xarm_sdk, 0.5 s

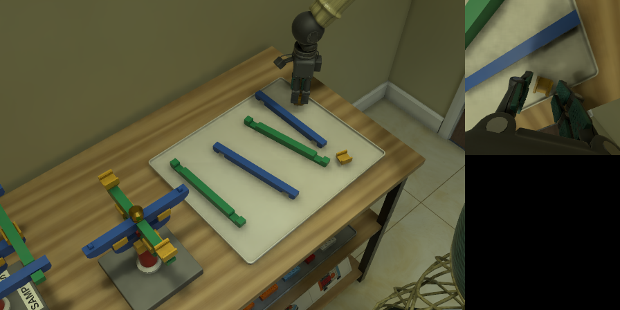R 620 -483 53, 0 0 -100, 27 -96 0, 46. Base. Camera 420 650 1147, 22 -59 -78, -94 -34 0
arm.set_servo_cartesian([620.0, -482.7, 52.7, -180.0, 0.0, 15.6])
arm.set_gripper_position(353)
base.move(0.0, 0.0, 0.0)

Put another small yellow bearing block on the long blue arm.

arm.set_servo_cartesian([620.1, -482.6, 37.0, -179.9, -0.5, 15.6])
